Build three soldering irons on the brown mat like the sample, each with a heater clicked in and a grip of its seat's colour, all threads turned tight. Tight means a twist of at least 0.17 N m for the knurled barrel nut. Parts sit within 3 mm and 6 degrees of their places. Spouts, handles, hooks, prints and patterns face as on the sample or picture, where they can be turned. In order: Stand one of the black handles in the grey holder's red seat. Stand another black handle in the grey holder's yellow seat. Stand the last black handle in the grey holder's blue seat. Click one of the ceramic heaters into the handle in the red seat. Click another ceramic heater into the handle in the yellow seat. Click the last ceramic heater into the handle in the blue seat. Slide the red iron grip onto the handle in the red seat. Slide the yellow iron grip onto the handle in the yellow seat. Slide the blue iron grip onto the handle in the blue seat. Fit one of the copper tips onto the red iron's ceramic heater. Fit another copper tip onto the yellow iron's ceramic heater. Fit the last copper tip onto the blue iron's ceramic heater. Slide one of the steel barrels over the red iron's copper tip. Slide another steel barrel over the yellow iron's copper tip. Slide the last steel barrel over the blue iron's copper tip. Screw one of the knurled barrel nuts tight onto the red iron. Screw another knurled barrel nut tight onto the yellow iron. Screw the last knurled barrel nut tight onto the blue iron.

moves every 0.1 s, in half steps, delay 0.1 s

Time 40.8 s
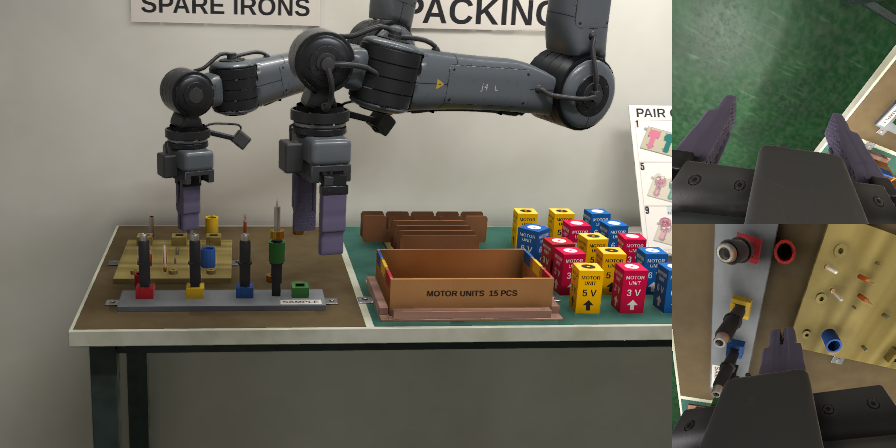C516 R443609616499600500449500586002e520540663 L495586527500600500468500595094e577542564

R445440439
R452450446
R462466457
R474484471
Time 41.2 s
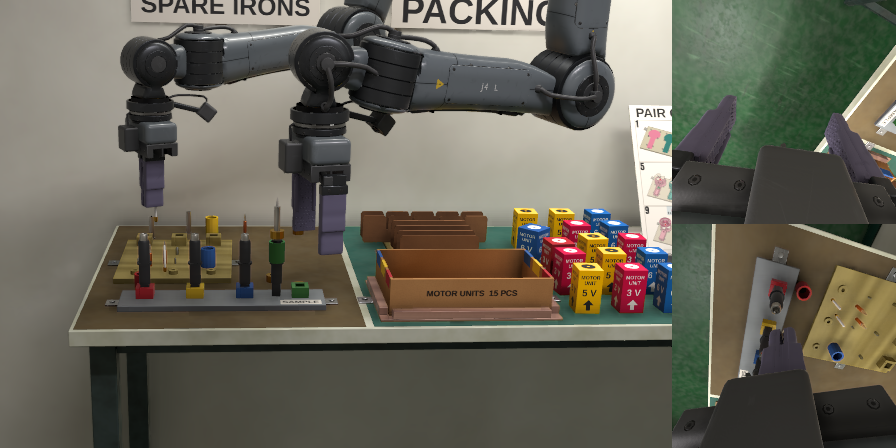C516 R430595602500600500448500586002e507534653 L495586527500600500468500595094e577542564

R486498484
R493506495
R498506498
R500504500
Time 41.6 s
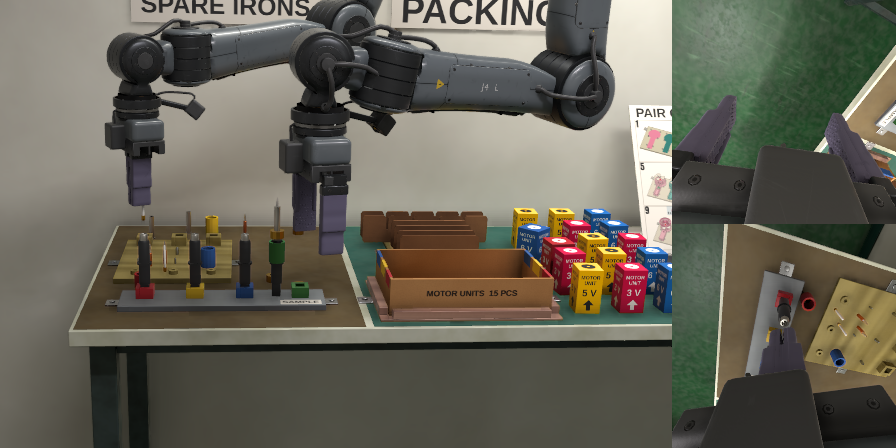C516 R427595599500600500448500586002e502531650 L496586527500600500468500595094e577542564

hold
hold
hold
R500512500
R500524500
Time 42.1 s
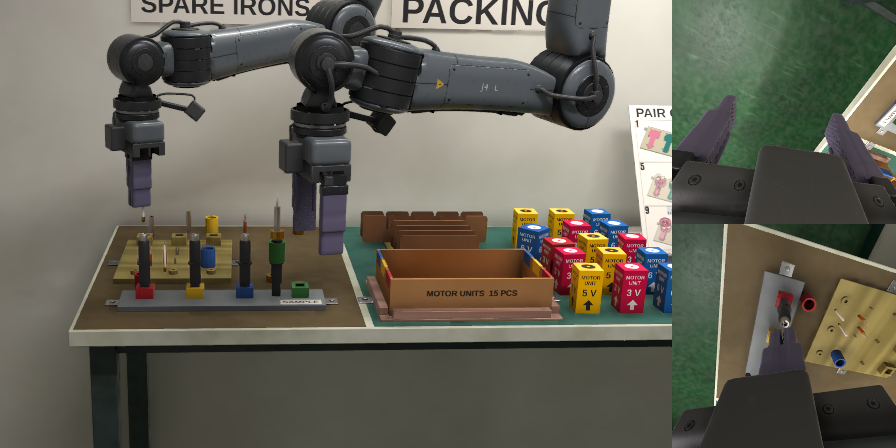C516 R427595599500600500448500586002e502531650 L495586527500600500468500595094e577542564

R500522500
R500516500
R500512500
R500510500
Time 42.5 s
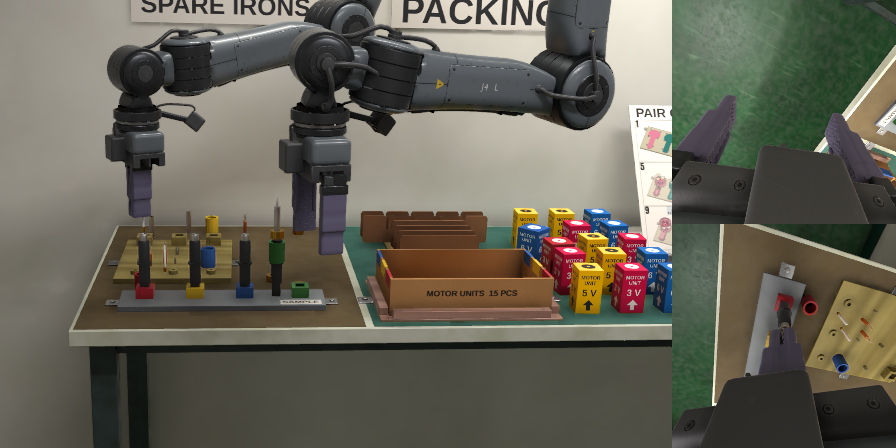C516 R427599599500600500448500586002e501531649 L495586527500600500468500595094e577542564

hold
hold
hold
R502508502
R504516503
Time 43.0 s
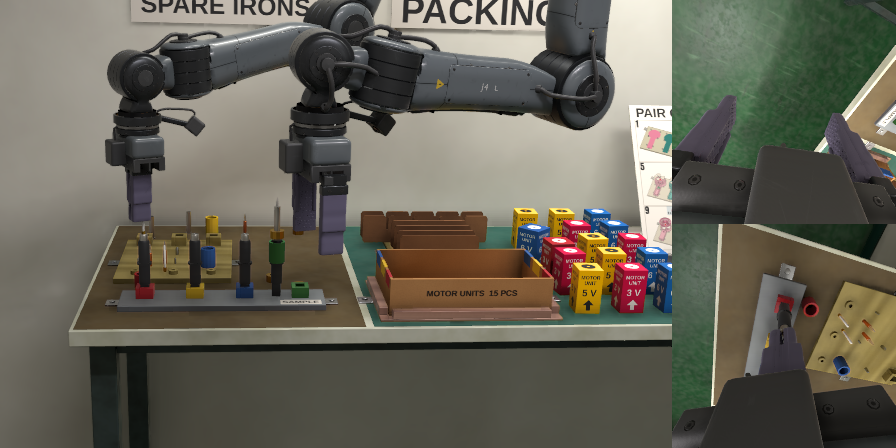C516 R427601599500600500448500586002e501530649 L495586527500600500468500595094e577542564

R504520503
R509524505
R511524507
R511522507
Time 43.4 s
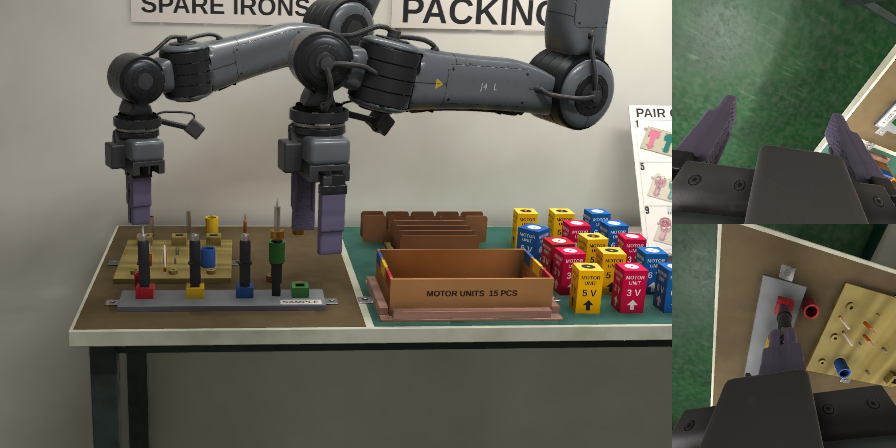C516 R427602599499600500448500586002e501530649 L495586527500600500468500595094e577541564

R506510503
R502498502
R500492500
R498490498
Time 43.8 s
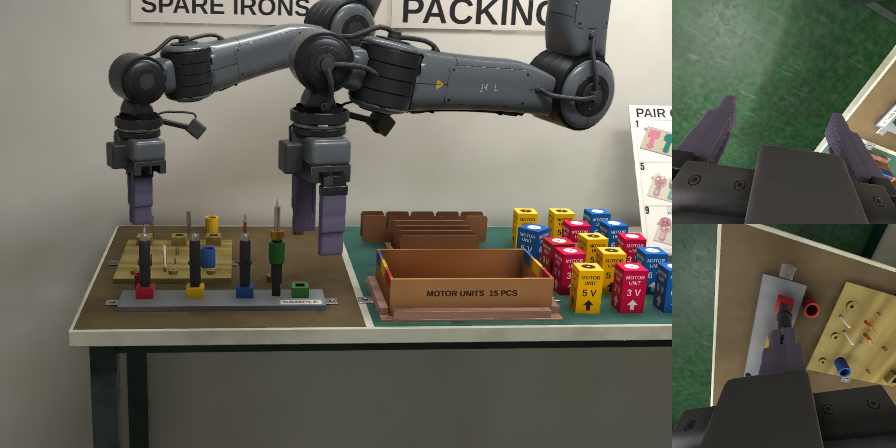C516 R427602599500600500448500586002e502531649 L496586527500600500468500595094e577542564

R498492498
hold
hold
hold
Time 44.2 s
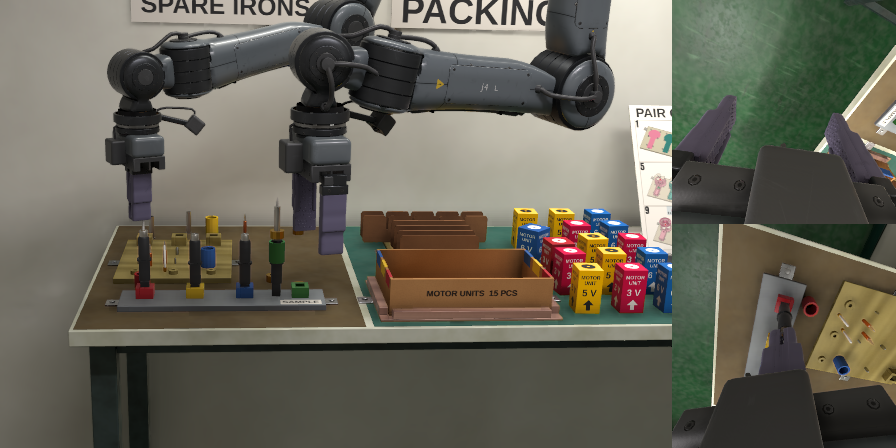C516 R427600599500600500448500586002e501531649 L495586527500600500468500595094e577542564

R500506500
R500512500500500500519
hold
R500502500
hold
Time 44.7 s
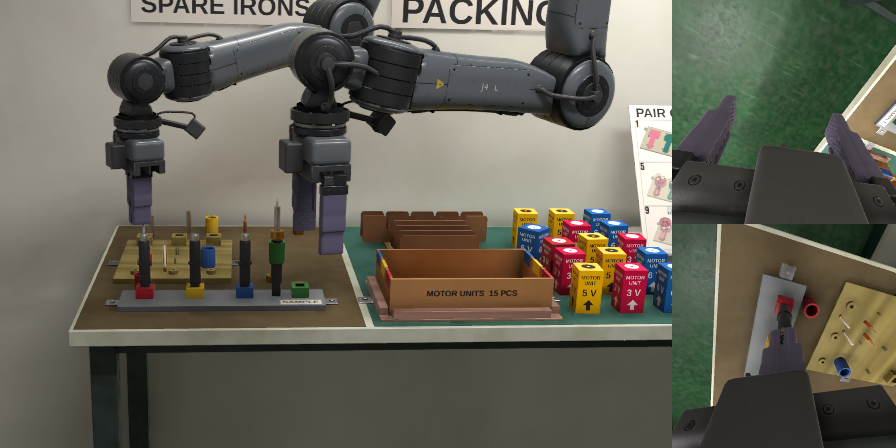C516 R427602599500600500448500586002e501530649 L495586527500600500468500595094e577542564

hold
hold
R500496500
R500478500
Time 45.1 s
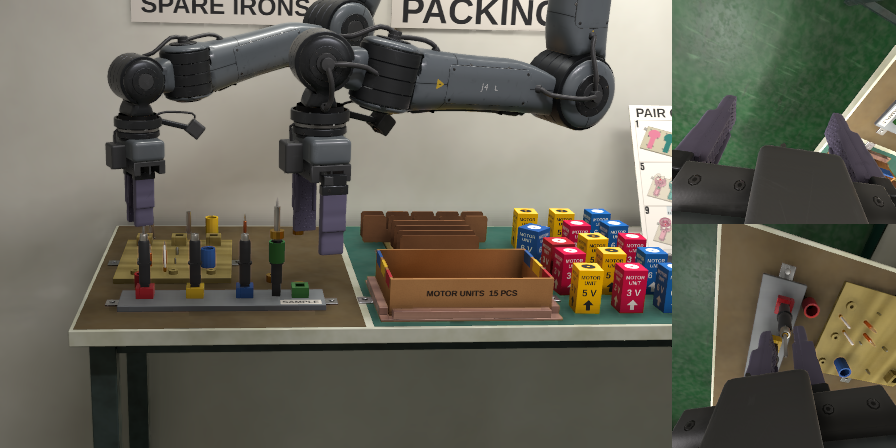C516 R427602599500600500448500586021e501530649 L495586527500600500468500595094e577542564

R499460504
R497458525
R494470547
R490512562
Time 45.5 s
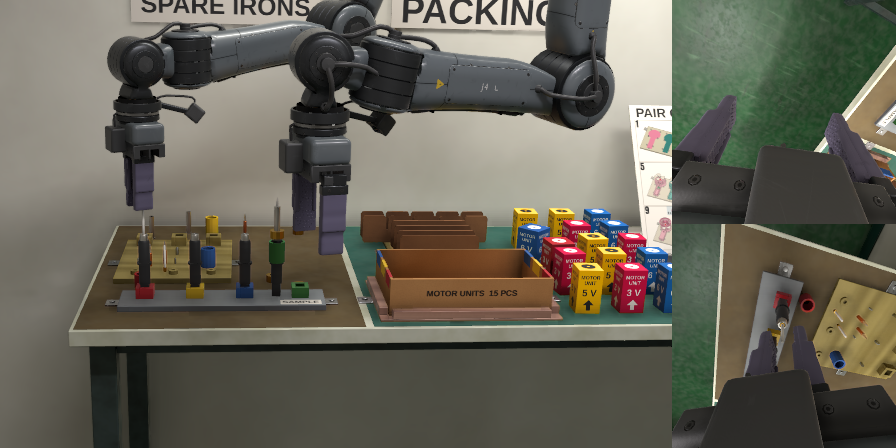C516 R427595601499600500448500586021e503532651 L495586527500600500468500595094e577542564

R490554564
R491574566
R490574564502498500500
R491564554
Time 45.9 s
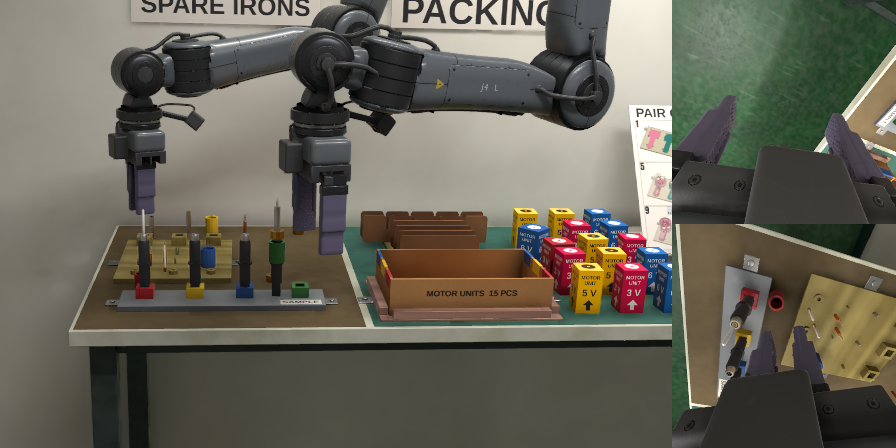C516 R425603615500600500448500586021e504534657 L496586527500600500468500595094e577542564

R493550537500500500500
R497538521
R499526508
R500514502
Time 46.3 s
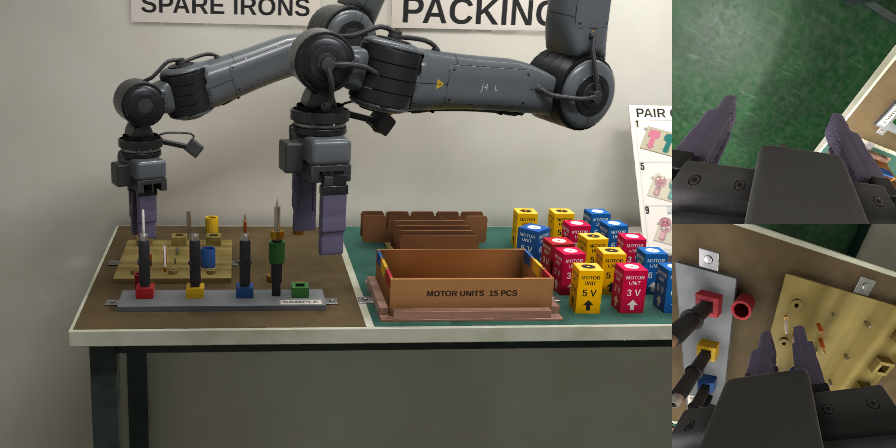C516 R423615624500600500448500585021e502533659 L495586527500600500468500595094e577542564

R500506500
R500502500
hold
hold
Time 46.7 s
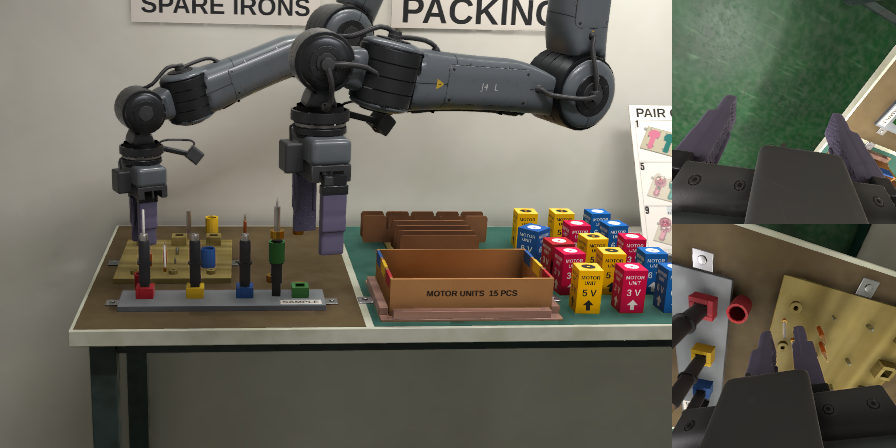C516 R424617624500600500448500585021e502533659 L495586527500600500468500595094e577542564

R500512500
R500524500
R500528500
R500528498
